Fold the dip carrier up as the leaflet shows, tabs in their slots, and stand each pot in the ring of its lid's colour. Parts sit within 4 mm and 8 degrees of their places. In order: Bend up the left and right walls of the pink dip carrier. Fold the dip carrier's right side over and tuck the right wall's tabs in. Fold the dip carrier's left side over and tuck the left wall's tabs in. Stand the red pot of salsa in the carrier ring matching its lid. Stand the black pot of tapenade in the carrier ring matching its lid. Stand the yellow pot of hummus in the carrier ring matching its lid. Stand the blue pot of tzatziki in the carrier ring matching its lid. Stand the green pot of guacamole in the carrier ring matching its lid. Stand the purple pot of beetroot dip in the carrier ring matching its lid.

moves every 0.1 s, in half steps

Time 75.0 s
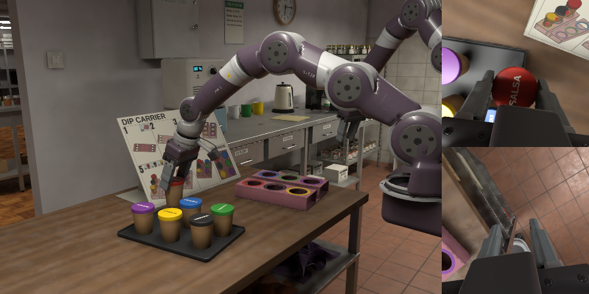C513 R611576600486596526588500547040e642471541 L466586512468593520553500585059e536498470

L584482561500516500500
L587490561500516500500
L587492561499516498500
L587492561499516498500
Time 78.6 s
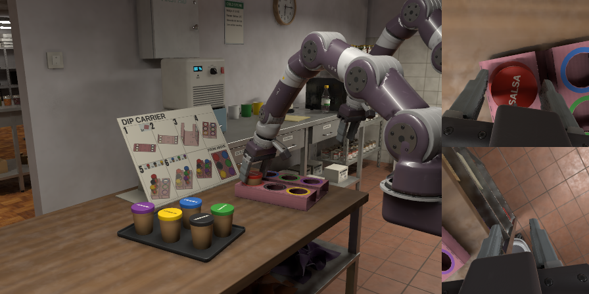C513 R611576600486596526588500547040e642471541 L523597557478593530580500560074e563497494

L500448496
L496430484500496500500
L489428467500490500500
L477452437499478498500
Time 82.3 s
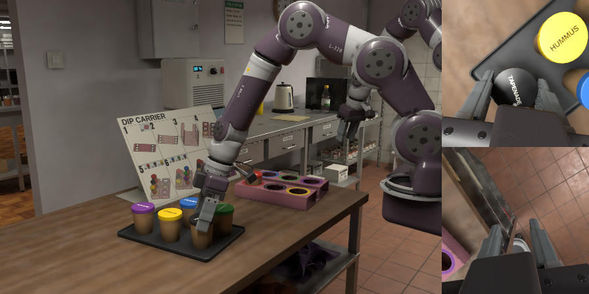C513 R611576600486596526588500547040e642471541 L486597467468595495483500599059e543485456

hold
L502484499
L502460499500500500494
L502430499
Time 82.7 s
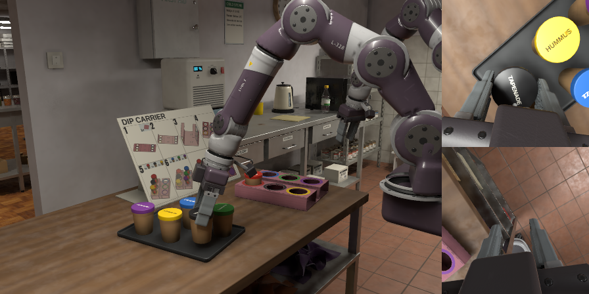C513 R611576600486596526588500547040e642471541 L486591467468595495483500599058e544482455

L504406500
L515402515500506500500
L530414538499514498500
L545442560499522498500
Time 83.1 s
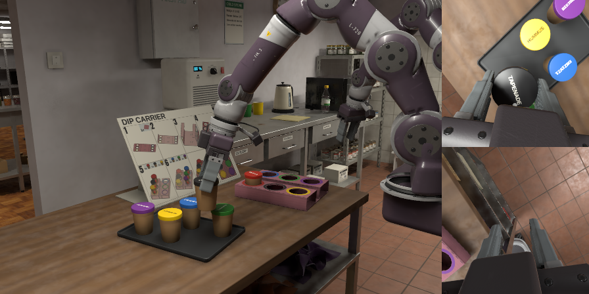C513 R611576600486596526588500547040e642471541 L490573473468595497490500600058e555472453

L555472577500530500500
L562496587500532500500
L566508589502532499500
L565512588502534499500
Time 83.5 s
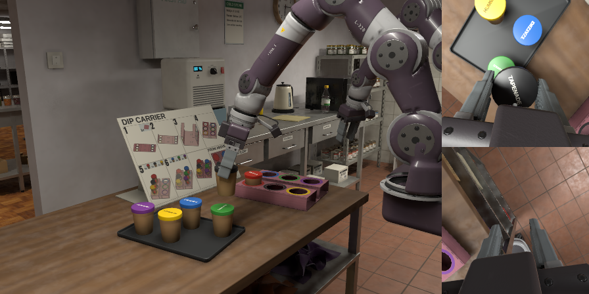C513 R611576600486596526588500547040e642471541 L502572492468595504513500599058e563470458

L567514587502534499500
L567514587502534499500
L566514589502534499500
L566514589502532499500
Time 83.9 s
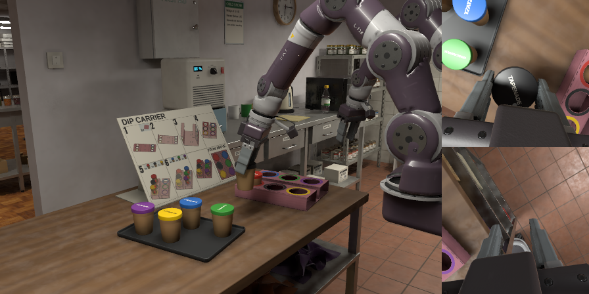C513 R611576600486596526588500547040e642471541 L516575511470595512537500593058e567471466

L566514589500532500500
L565512588500534500500
L567512587502534499500
L568514588502534499500
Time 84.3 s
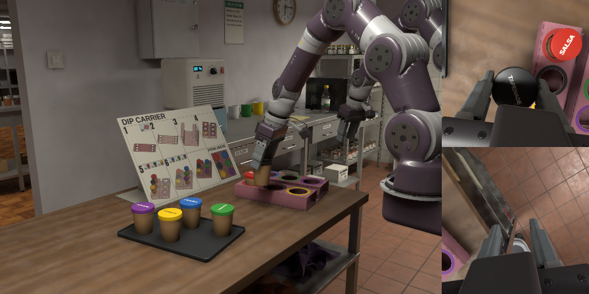C513 R611576600486596526588500547040e642471541 L529579530473595518558501581058e571474475

L565514588502534499500
L558516575502530499500
L545518555502522499500
L528516535502514499500
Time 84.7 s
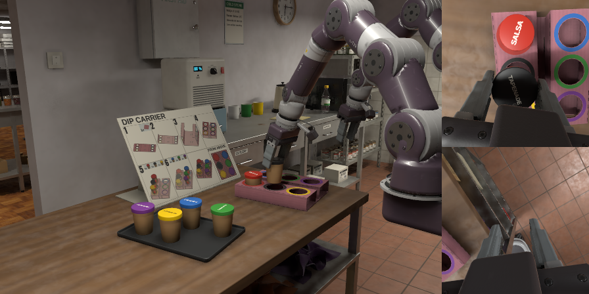C513 R611576601486596526588500547040e642471541 L539583545477595523572501569058e574480484

hold
L503500501
hold
hold
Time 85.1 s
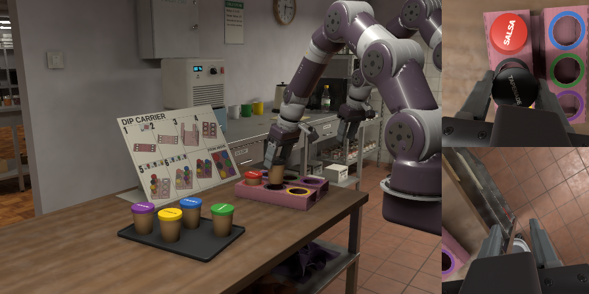C513 R611576600486596526588500547040e642471541 L540583547478595524574500568058e574481486

L499518498
L497538499
L499548498
L501546497
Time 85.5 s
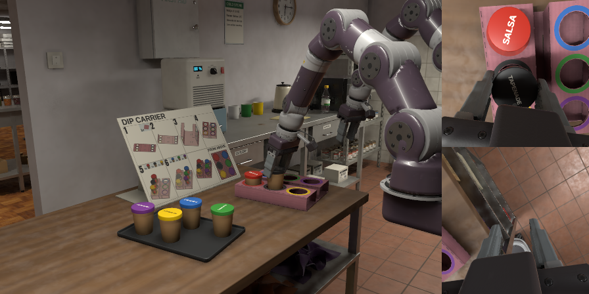C513 R611576601486596526588500547040e642471541 L540592547478595523573500568058e573485489

L501538497
L501528497
L501516497
hold
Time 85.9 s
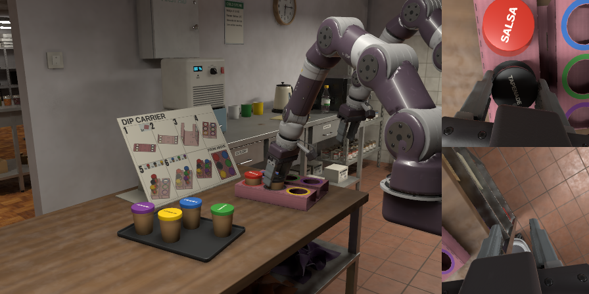C513 R611576600486596526588500547040e642471541 L540597547478595524573500568058e571489492

hold
L501500497500500500516
hold
hold
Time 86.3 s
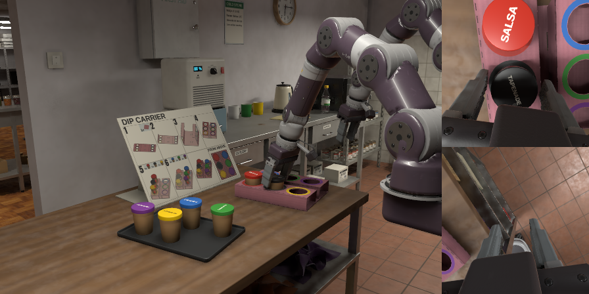C513 R611576601486596526588500547040e642471541 L540597547478595524573500568074e571489492

hold
L501494497
L501474497
L498450497
L494432490
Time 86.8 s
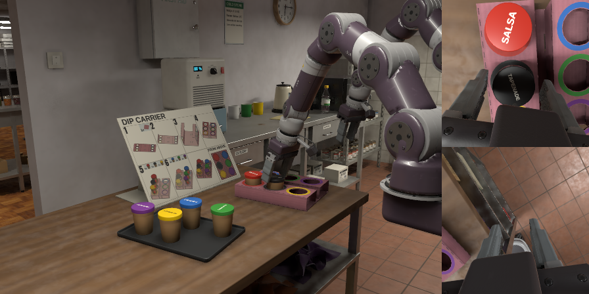C513 R611576601486596526588500547040e642471541 L540592547478595524574500568074e572486489

L485428481500498500500
L461450460500494500500
L438476438500492500500
L427496426500490500500
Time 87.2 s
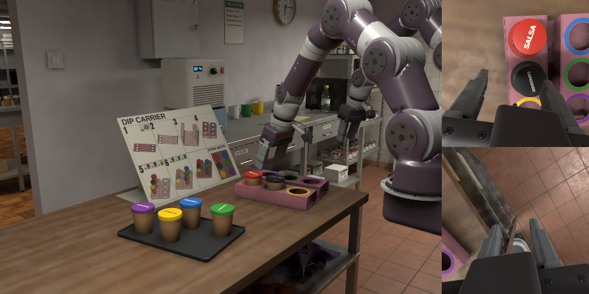C513 R611576600486596526588500547040e642471541 L532582539477594523571500570074e571478481

L426502425500490500500
L426504425498490501500
L426504425498490501500
L426504425499490503500
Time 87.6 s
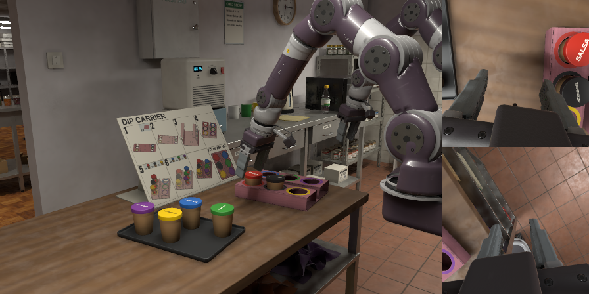C513 R611576600486596526588500547040e642471541 L516583523476594522566500575074e563477473

L426506425499490503500
L426506425500490500500
L426504425500490500500
L426504425499490503500
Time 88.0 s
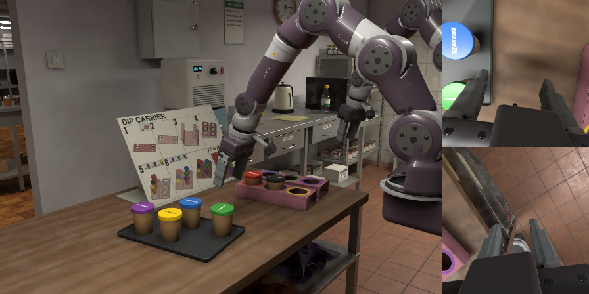C513 R611576600486596526588500547040e642471541 L501584507474594520561499580074e555478466

L426506425499490503500
L426506425499490503500
L426504425501490502500
L428506424500490500500
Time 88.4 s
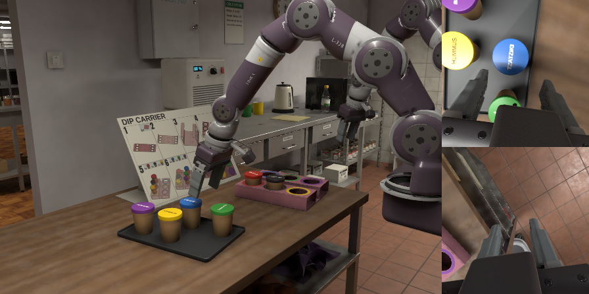C513 R611576600486596526588500547040e642471541 L485585490472594519555499584074e546481458

L430506427498490501500
L434504431499492503500
L445502442499494503500
L467502466
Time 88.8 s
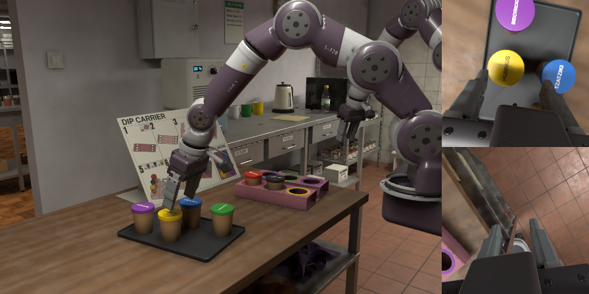C513 R611576600486596526588500547040e642471541 L471586476471594517550499586074e539485451

L489500488
L502498499498498501500
hold
hold
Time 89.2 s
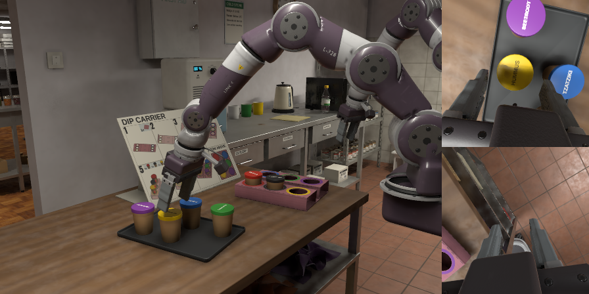C513 R611576600486596526588500547040e642471541 L470586474470594516549500587074e538486451

L495518503
L488536507
L484544509
L486540508
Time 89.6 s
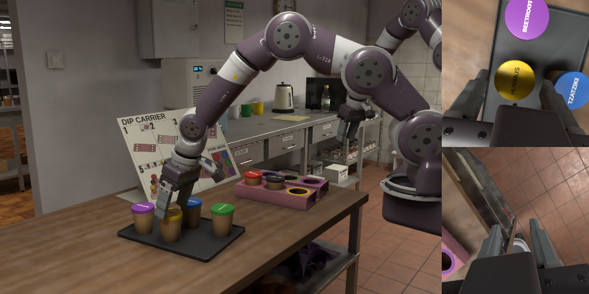C513 R611576600486596526588500547040e642471541 L468593476471594516549500587074e535491452

L493524504
L500508500
hold
hold
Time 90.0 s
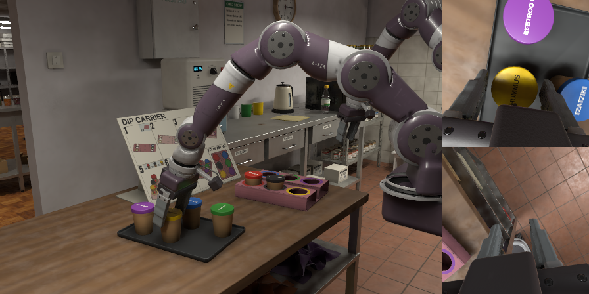C513 R611576600486596526588500547040e642471541 L467597476470594516549500587074e533494453

hold
L502498499500500500481
hold
hold
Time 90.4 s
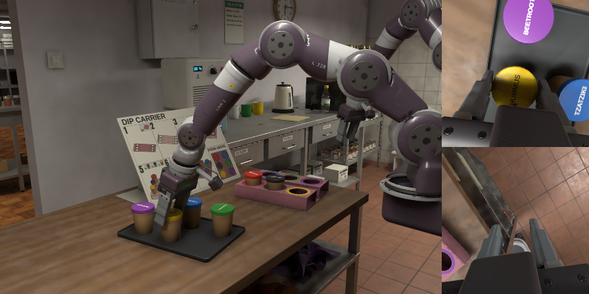C513 R611576600486596526588500547040e642471541 L467597476470594516549500587059e533494453

L502498499503500501494
L502484499
L502460499500500500500
L503430501
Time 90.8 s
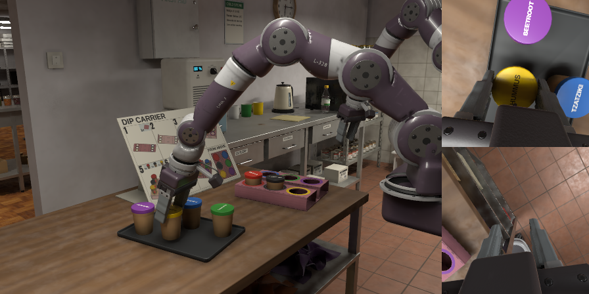C513 R611576600486596526588500547040e642471541 L466593476470594517549500587059e534492452

L505404502
L522404511500504500500
L547420527500508500500
L569450542500510500500
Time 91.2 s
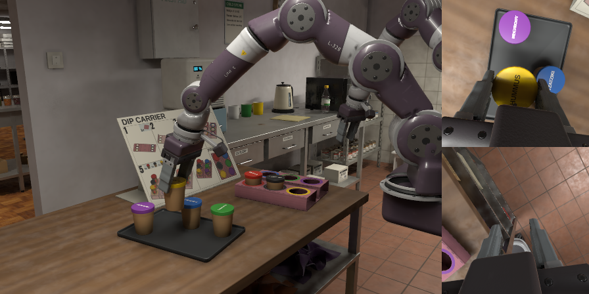C513 R611576600486596526588500547040e642471541 L471575479470594518551500586059e543480452

L587482553499514498500
L594502558499516498500
L594508558501516497500
L596510557501516497500
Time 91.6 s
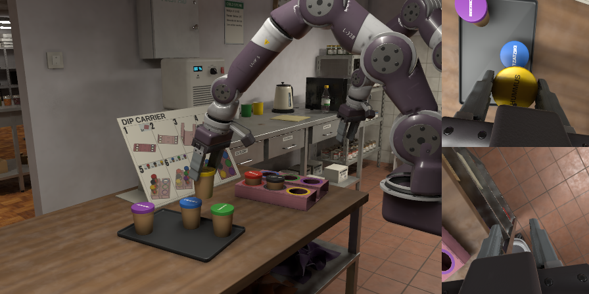C513 R611576600486596526588500547040e642471541 L489574492472594520560501580059e554474456

L596508557502516499500
L596508557500516500500
L594508558500516500500
L594508558502516499500
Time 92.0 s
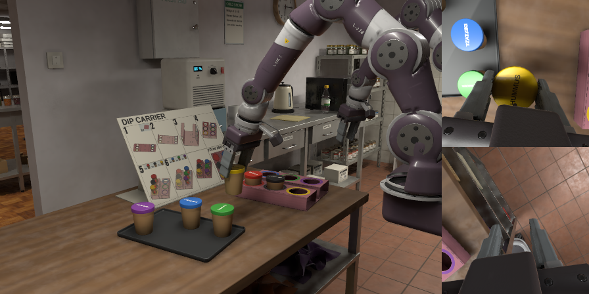C513 R611576600486596526588500547040e642471541 L509576504474594523569501573059e563471461

L594508558501516497500
L596508557501516497500
L596508557502516499500
L596508557502516499500
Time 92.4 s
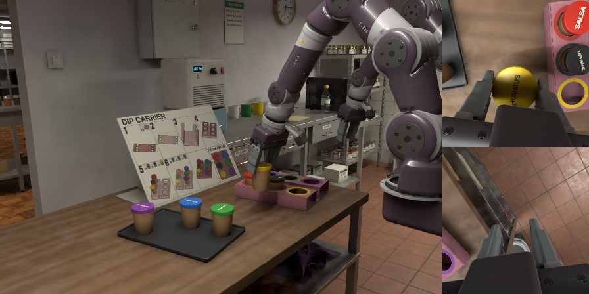C513 R611576600486596526588500547040e642471541 L528578517477594526576501565059e571471467

L596508557501516497500
L595510555501516497500
L595510555502516499500
L583512550502514499500
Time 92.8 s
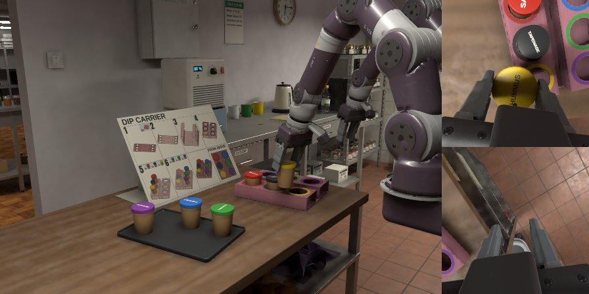C513 R611576600486596526588500547040e642471541 L547580530480594528583501555059e578472473

L564516537500510500500
L540514523502506499500
L518508508501504497500
hold
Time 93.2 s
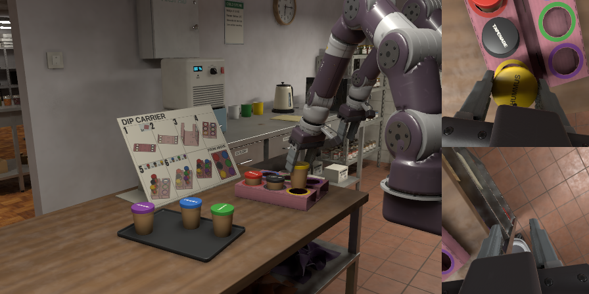C513 R611576601486596526588500547040e642471541 L557583537482594529586500551059e582474477

hold
hold
L501516497
L500536500
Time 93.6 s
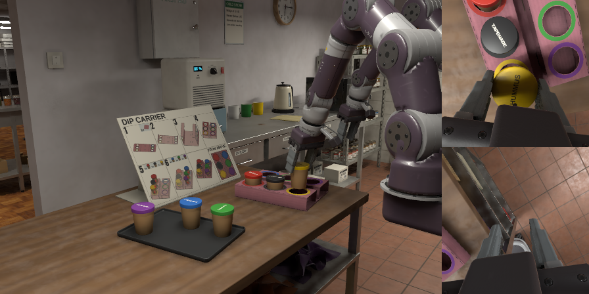C513 R611576600486596526588500547040e642471541 L557585536483594529586500551059e581475478

L500548500
L499548498
L501540497
L500530496
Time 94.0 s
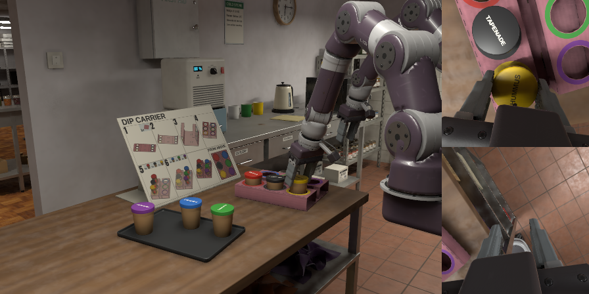C513 R611576601486596526588500547040e642471541 L556595537483594529586500551059e579482483

L501514497
hold
hold
hold
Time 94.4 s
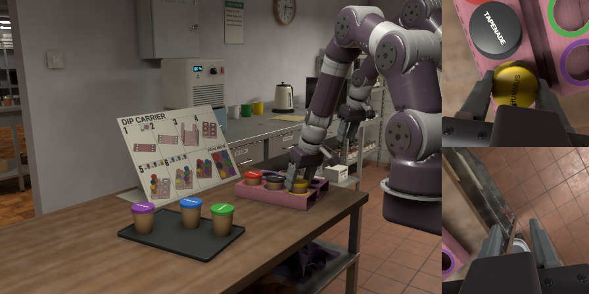C513 R611576600486596526588500547040e642471541 L556597537483594529586500551059e579484484

hold
L501500497500500500515
hold
hold
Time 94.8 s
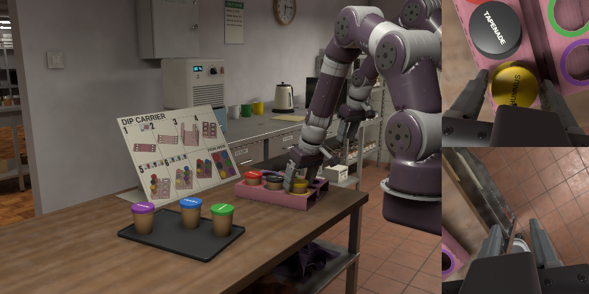C513 R611576601486596526588500547040e642471541 L556597537483594529586500551074e579484484

L501500497
L501484497
L501458497
L493436492500498500500
L481424486500496500500
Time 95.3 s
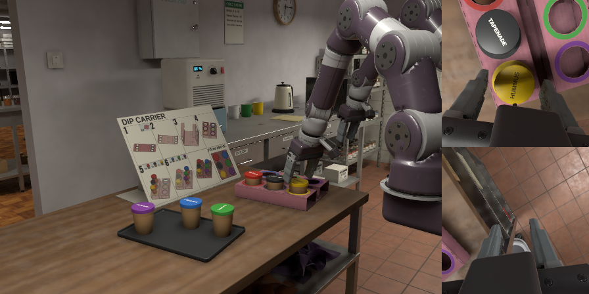C513 R611576601486596526588500547040e642471541 L556589536482594529586500551074e580478481

L456438474500492500500
L426470457500486500500
L405496448501482502500
L398504445501482502500
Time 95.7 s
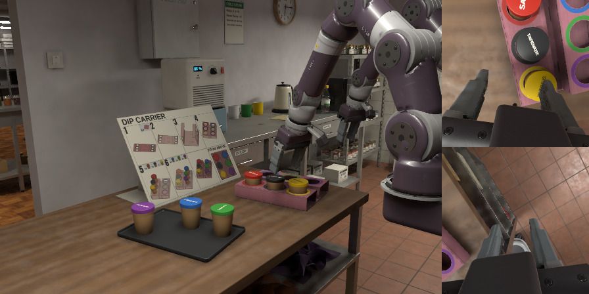C513 R611576600486596526588500547040e642471541 L542582529480594528581500559074e575473473

L397506443501482502500
L397506443501482502500
L397506443499482503500
L399506442499482503500
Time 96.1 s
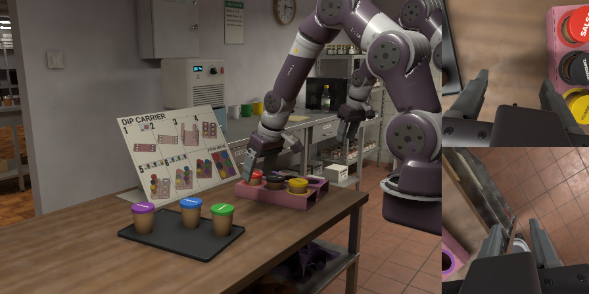C513 R611576600486596526588500547040e642471541 L521583517476594526573500568074e565475469

L396506441502480503500
L396506441502480503500
L396506441499482503500
L398506440499482503500
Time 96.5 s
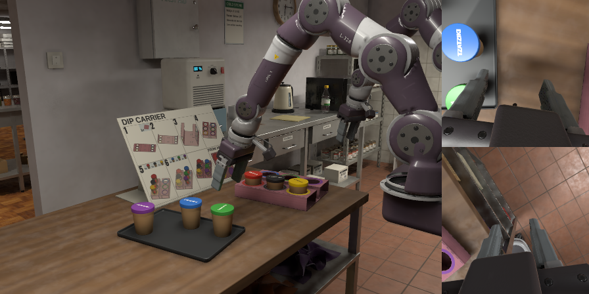C513 R611576600486596526588500547040e642471541 L499585504472593523563499577074e554479464

L404506443500482504500
L414504449500484504500
L438502463501488502500
L471500482
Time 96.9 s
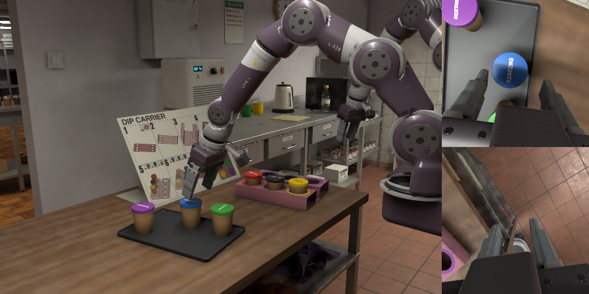C513 R611576600486596526588500547040e642471541 L482586494469593521554499584074e545483460

hold
hold
hold
L495518503
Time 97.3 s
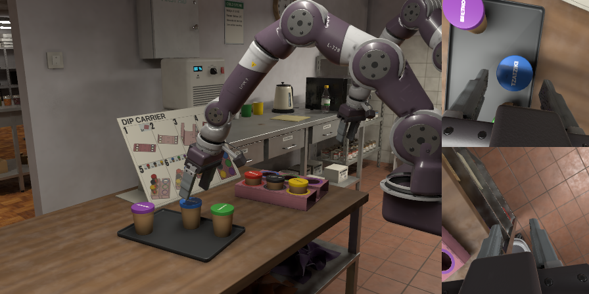C513 R611576600486596526588500547040e642471541 L481586493469593520554500584074e545484460

L488538507
L484546509
L486540508
L493526504
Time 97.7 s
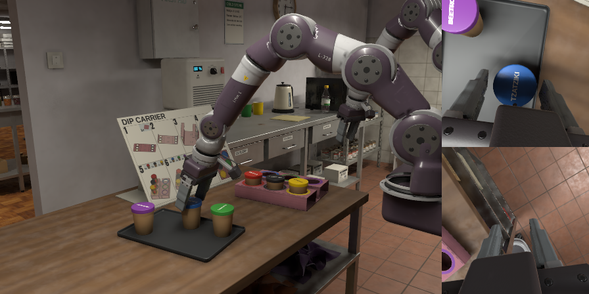C513 R611576600486596526588500547040e642471541 L477595495469593520554500584074e540491463

L500510500
hold
hold
hold
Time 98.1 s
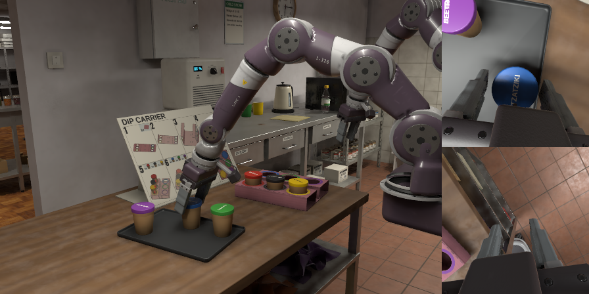C513 R611576600486596526588500547040e642471541 L477597495469593520554500584074e539492463

L502498499500500500481
hold
hold
hold
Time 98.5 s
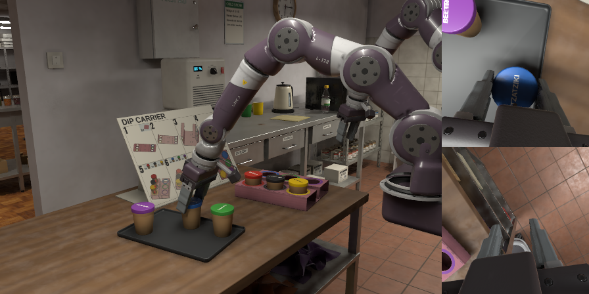C513 R611576600486596526588500547040e642471541 L477597495469593520554500584059e539492463

L502484499
L503458501500500500494
L515440519501502502500
L541442548500508500500
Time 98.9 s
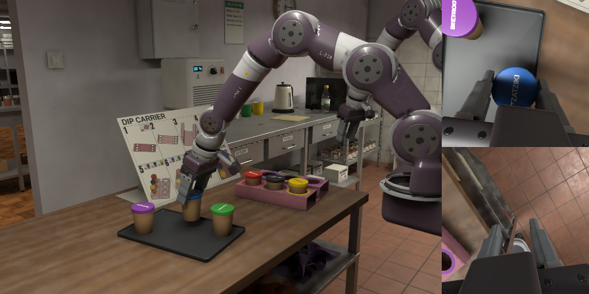C513 R611576600486596526588500547040e642471541 L478590497468593521554500584059e542487462

L559454573498514501500
L566466585500516500500
L568474588502516499500
L569478590502516499500
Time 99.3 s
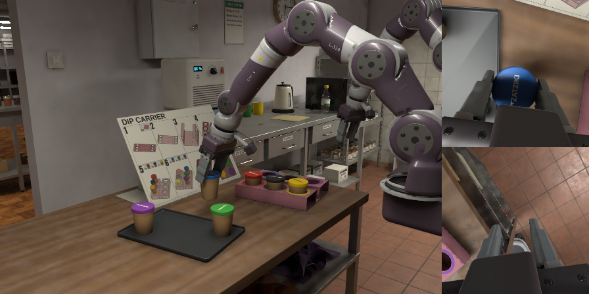C513 R611576600486596526588500547040e642471541 L491582515470593523563500578059e551483469

L570480589500518500500
L570480589500518500500
L570480589502516499500
L568480588502516499500
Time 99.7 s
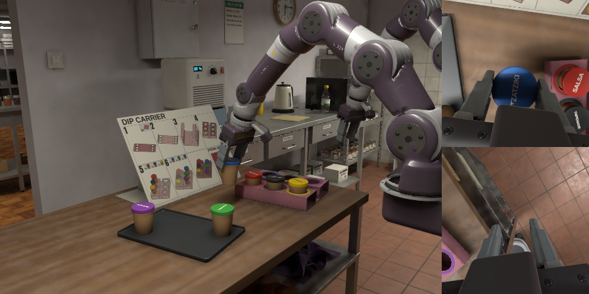C513 R611576600486596526588500547040e642471541 L505578535473593526572501570059e558482477

L568480588502516499500
L569480587502518499500
L569480587502518499500
L568478588502516499500
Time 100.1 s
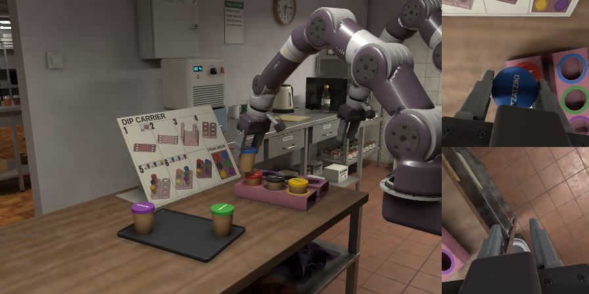C513 R611576600486596526588500547040e642471541 L519574554477593529580501560059e565485486

L568480588500516500500
L568482588500518500500
L565496583502516499500
L557522574503514501500
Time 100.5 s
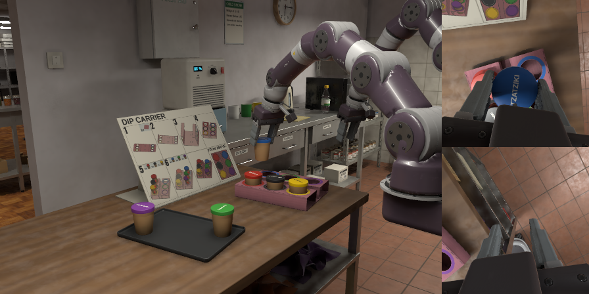C513 R611576601486596526588500547040e642471541 L533572574481593531586501550059e570492496

L541546553503510501500
L518558524
L505546504
L500522496
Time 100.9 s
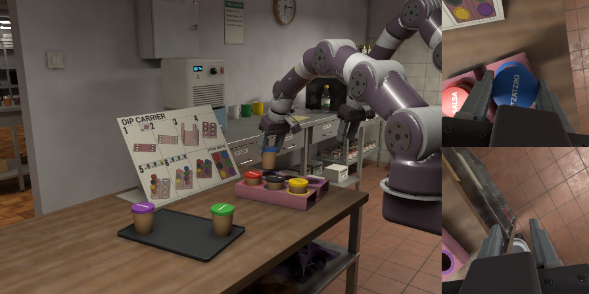C513 R611576601486596526588500547040e642471541 L539582581482593533588501547059e572501502

hold
hold
hold
hold
hold
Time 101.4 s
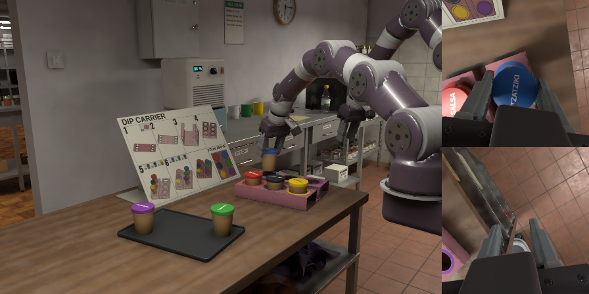C513 R611576601486596526588500547040e642471541 L539583581482593533588501547059e572501502

L497496495
hold
hold
hold
